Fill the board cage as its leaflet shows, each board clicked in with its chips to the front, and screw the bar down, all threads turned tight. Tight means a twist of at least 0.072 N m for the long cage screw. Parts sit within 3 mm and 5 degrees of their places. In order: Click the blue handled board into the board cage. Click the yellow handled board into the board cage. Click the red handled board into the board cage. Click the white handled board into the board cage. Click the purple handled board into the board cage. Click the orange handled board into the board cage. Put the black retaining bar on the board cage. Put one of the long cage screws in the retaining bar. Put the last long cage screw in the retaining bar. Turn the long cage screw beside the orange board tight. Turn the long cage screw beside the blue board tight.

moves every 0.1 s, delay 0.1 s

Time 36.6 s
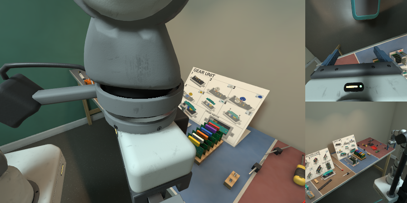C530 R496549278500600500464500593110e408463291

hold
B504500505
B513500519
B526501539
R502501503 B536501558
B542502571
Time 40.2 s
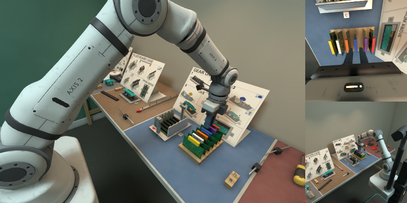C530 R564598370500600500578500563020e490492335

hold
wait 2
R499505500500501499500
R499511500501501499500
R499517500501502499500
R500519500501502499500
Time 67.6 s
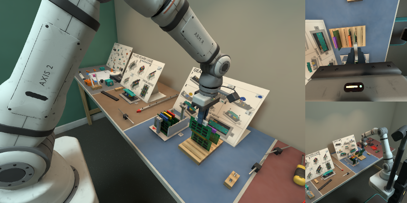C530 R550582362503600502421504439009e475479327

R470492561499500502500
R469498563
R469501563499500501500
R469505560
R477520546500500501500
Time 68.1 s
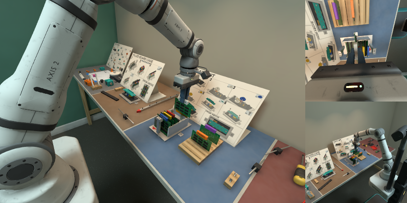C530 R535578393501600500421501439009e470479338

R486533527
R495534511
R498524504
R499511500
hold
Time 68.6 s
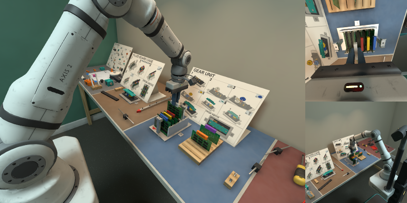C530 R530591403500600500421500439009e472485348

hold
R500500500
hold
R500502500
R500503500500499500500
R500505500
R500507500
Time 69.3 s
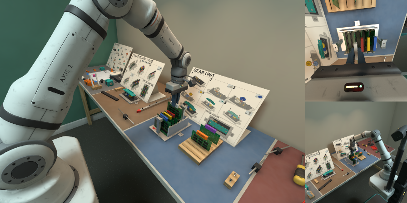C530 R530592403500600500421500439009e472486348

R500510500
R500513500
R500518500
R500522500
R500521500
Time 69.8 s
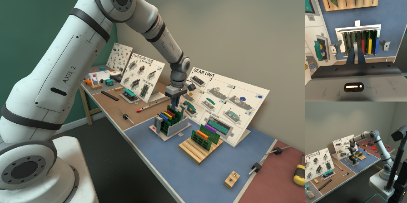C530 R531598403500600500421500438009e474488350

R500517500
R500513500
R500511500
R500511500
hold
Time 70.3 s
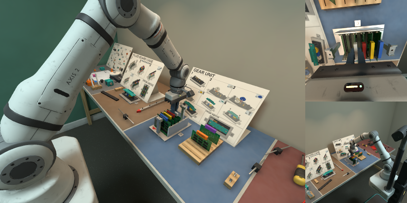C530 R531605403501600500421501438009e476490352

R500508500
R500504500
R500500500
R500497500
hold
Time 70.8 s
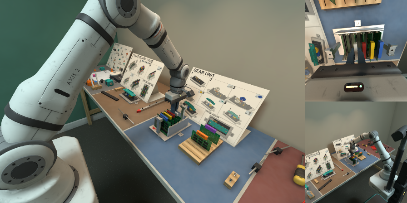C530 R531605403500600500421500438009e476490352

R500496500
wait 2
R500499500
R500501500500500500510
R500502500500500500506
hold
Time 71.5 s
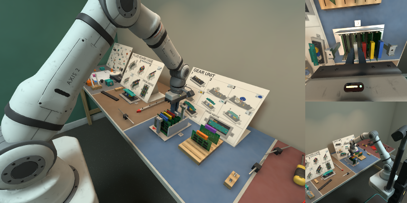C530 R531605403500600500421500438016e476490352

hold
hold
hold
R500498500
R499491500
R501483499
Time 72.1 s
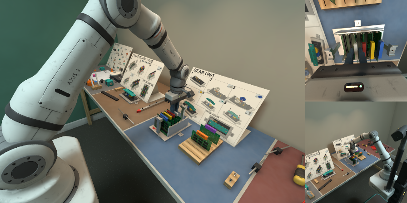C530 R531605403500600500421500438015e476490352

R511472492
R525466483500500500504
R542475472
R554490464
R562500460
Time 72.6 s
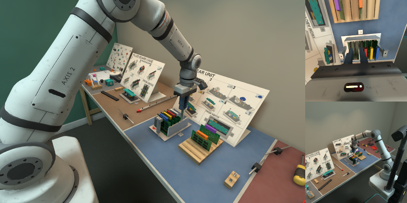C530 R542592395500600500421501438019e477487346

R562502459
R555508463
R545516470
R527521483
R511519493
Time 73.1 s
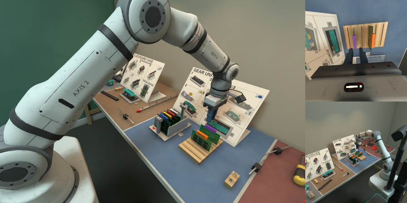C530 R569597376500600500421500438019e493496339

R501511499
R500505500
hold
hold
hold
hold
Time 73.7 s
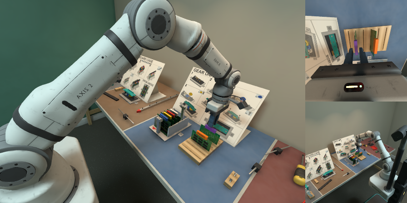C530 R571601376500600500421500438019e496500339

R499506500499501502500
R499513500498501502500
R500518500
R500517500
R500510500500500501500
R500504500
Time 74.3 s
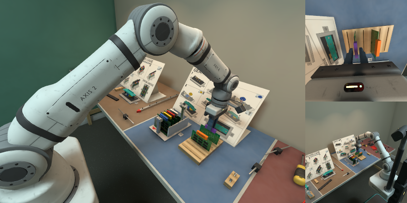C530 R570607376498600498421498439019e498503341

R500500500500500500500
R500499499500500500481
R500499500
R500500500500500500500
hold
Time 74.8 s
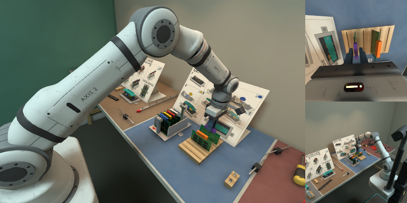C530 R571608375497600498421497439017e499504341

hold
hold
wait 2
R500493500
R500484500
R500470500
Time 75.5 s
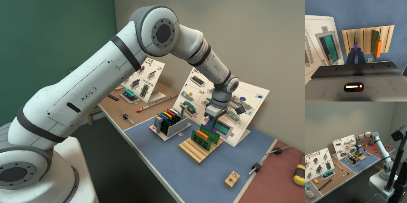C530 R571606376498600498421497439009e498503341

R499458500
R499444500500502500500
R496439502500508500500
R489453509500526500500
R481476516500546500500
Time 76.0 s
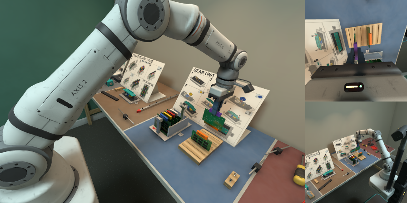C530 R570582376498600499416498446009e492495338

R477493520500557500500
R476497520500560500500
R476499519500560500500
R476500520500560500500
R476500520500560500500
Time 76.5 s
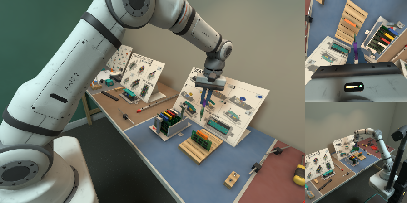C530 R558578386499600501409498541009e485490340

R477500520500561500500
R476499520500561500500
R476500520499560500500
R476499520499560500500
R476499520500560500500
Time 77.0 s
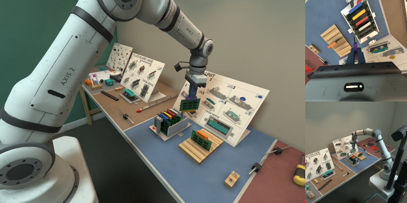C530 R546579397500600500491500600009e478486343

R476500519500561500500
R477504518500558501500
R483518515500544501500
R489533509500528500500
R495534504500514500500
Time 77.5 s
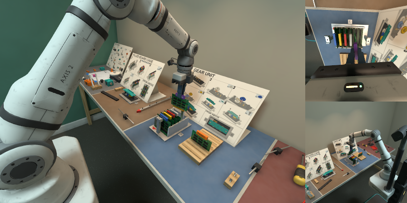C530 R536583406500600500574500568009e473486348

R499523501
R500511500
hold
hold
hold
hold
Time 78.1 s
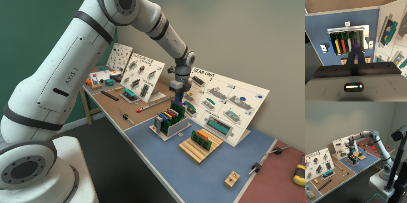C530 R535592407500600500579500562009e475489351

hold
R500501500
R499503500
R499505500
R499507500
R500510500
R500514500
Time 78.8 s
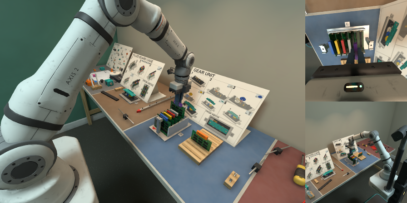C530 R535593407500600500579500562009e476489351

R500519500
R500522500
R500521500
R500517500
R500512500
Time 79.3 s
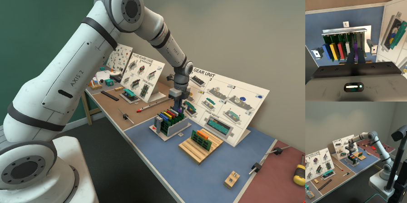C530 R535603407500600500579500562009e478493354

R499511500
R500511500
R500510500
R500507500
R500504500
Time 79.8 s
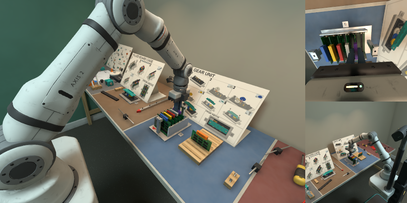C530 R535605407501600500579499562009e479494354

R500500500
R500497500
R500496500
hold
hold
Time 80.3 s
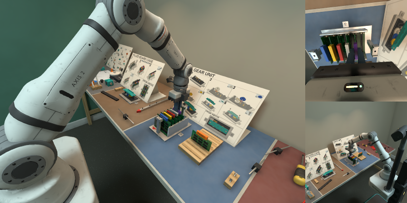C530 R535605407500600500579500562009e479494354

R500498500
R500501500500500500510
R500501500500500500506
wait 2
R499499500
R499493500
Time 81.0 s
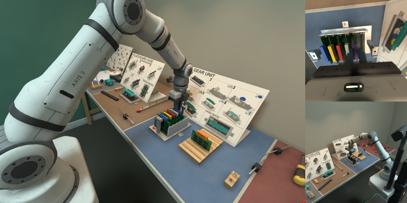C530 R535605407500600500579500562015e479494354

R500484498
R506472488
R514465475500500500504
R524474457
R531489444
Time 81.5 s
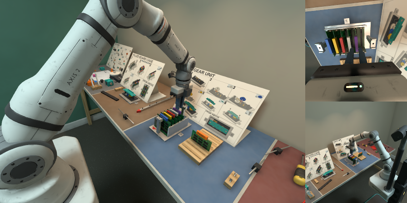C530 R538595402500600500579500562017e477489349

R535499436
R534502436
R530509443
R524517454
R515521473
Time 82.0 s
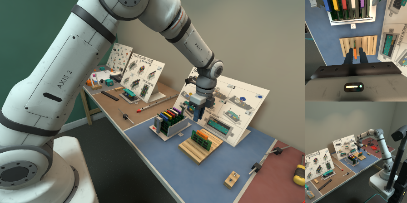C530 R553593372500600500579500562019e483486335

R506519489
R501512498
hold
R500500500
hold
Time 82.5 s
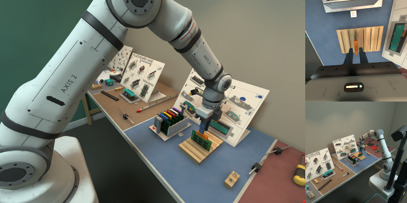C530 R557601365500600500579500562019e487489333

hold
hold
R500506500501500499500
R500513501502501498500
R500518500502501498500
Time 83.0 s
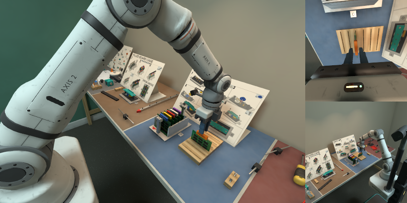C530 R557602365501600501579499562019e487489333

R501516500
R500510500
hold
hold
R500500500500500500481
R500500500
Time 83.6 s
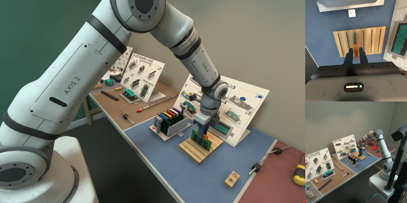C530 R557608365502600502579497561019e489491334

hold
hold
hold
hold
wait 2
R500492499
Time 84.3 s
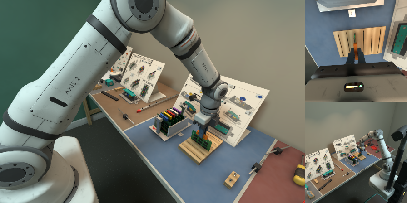C530 R557608365502600502579497561009e489491334

R500483499
R500470500
R500459501
R499446502
R496440507
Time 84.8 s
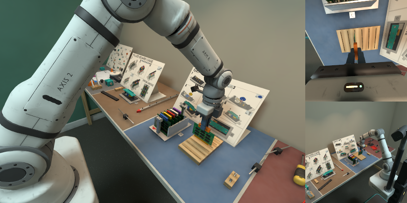C530 R557595365502600502579497561009e485487332

R488453528
R480475550499499501500
R475493565
R473499567499500502500
R473500566
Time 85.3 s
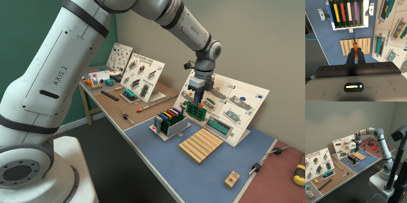C530 R549578386502600500579499562009e477483337

R474504563500500501500
R480519548
R488533530
R495533512
R499524504
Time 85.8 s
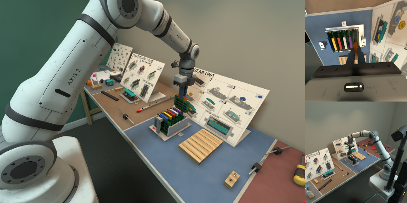C530 R540587410500600500579500561009e477490351

R499511500
R500504499
hold
hold
hold
hold
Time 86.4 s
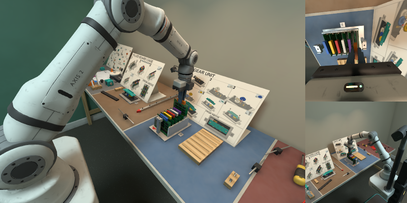C530 R540592411500600500579500561009e478493353

R499501500
R499503500
R499505500
R500507500
R500510499
R500514499
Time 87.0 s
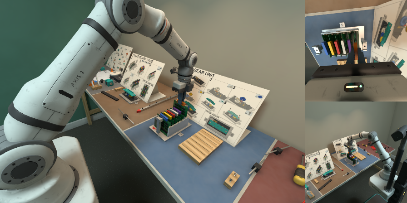C530 R540594411500600500579500561009e479493354

R500519500
R500522500
R500521500
R500516500
R500513500
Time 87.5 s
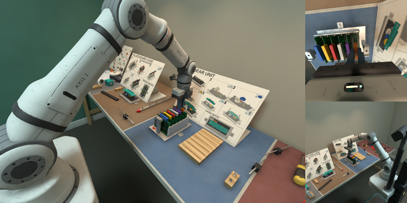C530 R540604410500600500579500561009e481497356

R500511500
R500511500
R500510500
R500507500
R500504500
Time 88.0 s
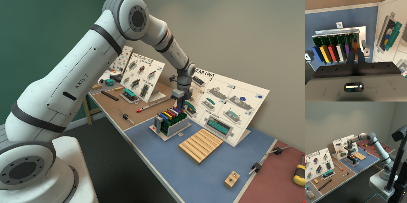C530 R540605411501600501579499561009e482498357

R500500500
R500497500
R500496500
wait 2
R500498500
R500501500500500500510
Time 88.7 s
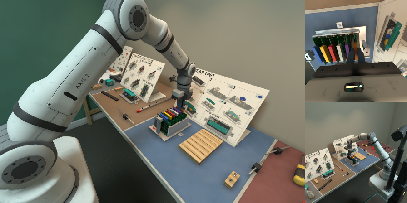C530 R540605411500600500579500561009e481497356

R500501500500500500506
hold
hold
hold
hold
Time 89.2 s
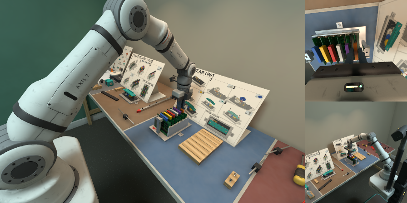C530 R540605411500600500579500561015e482497356

R500499500
R500493500
R498484500
R492470504
R482462510500499500525
R464470522500498500500
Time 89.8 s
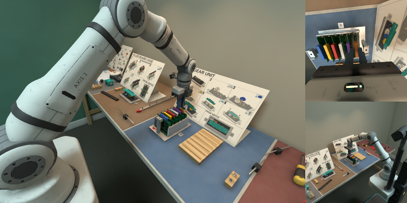C530 R539599411500600500579500561015e479495355

R448487531500497500500
R439498537499497501500
R438500537500497501500
R438500537500497500500
R438500537500497500500
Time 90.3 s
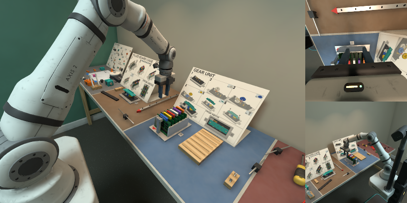C530 R515591427500600500576500565040e466490360

R438500538500497500500
R439500537500497501500
R439499537500497501500
R438500537500497501500
R438500537501496500500
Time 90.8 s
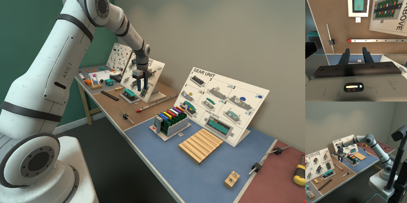C530 R484591446500600499573500569040e452491369

R438500537501496500500
R439499537501497500500
R439500537500497501500
R439500537500497501500
R439500537500497500500
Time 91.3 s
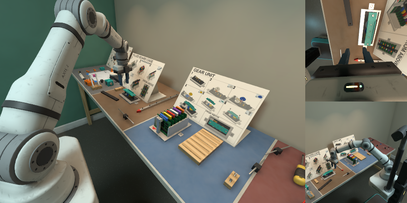C530 R453591466500600500568500573040e438499380

R439503537501497500500
R440509536501497500500
R448526532500497501500
R458542526
R475554516
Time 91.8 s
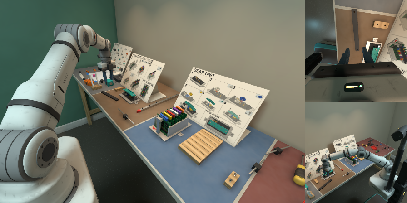C530 R423595485500600500564500577040e424518394

R488553507501499500500
R498541501
R500526500
R501512500
hold
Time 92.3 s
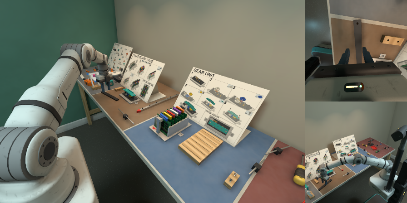C530 R416617489500600500563500577040e421533400

hold
hold
R503502503500501500500
R505506505500502500500
R505513504500502500500
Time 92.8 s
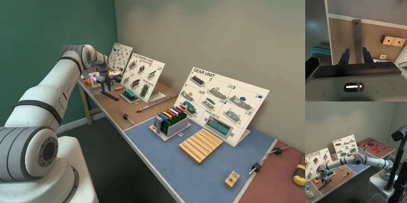C530 R417619490500600500564500577040e421534400

R502518502
R500516501
R500513500
R500506500
hold
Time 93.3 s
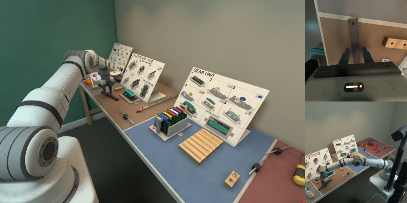C530 R418626491500600500565500576040e422540402

hold
R500500500500500500460
hold
hold
hold
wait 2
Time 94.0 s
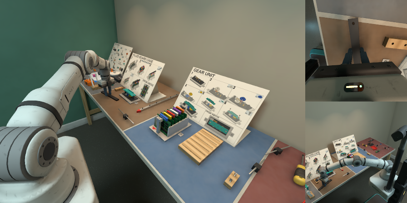C530 R418626491500600500565500576024e422540402

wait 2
R500492500
R500482500
R500465500
R501451498
R505439495500499500500
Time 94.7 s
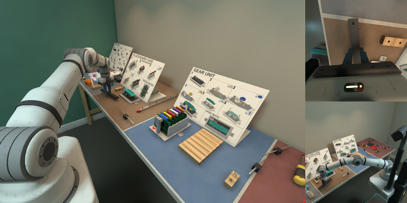C530 R418620491500600500565500576023e422536401

R511435490500496500500
R525444479500491500500
R538458468499486500500
R549476459499483500500
R554490456499481500500
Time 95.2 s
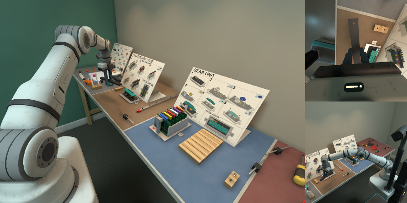C530 R427592483500600501556499583023e426513392

R556498455500480500500
R556499455500480500500
R555499454500480500500
R555500454499480499500
R556500455499480499500
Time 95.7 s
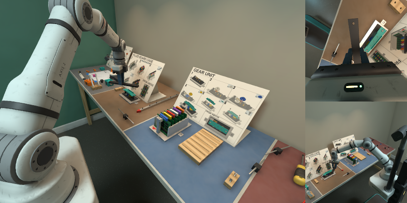C530 R454589460499600501524499597023e439493375

R556500455499480499500
R555500455499480500500
R555499454500480500500
R555499454500480500500
R556499455500480499500
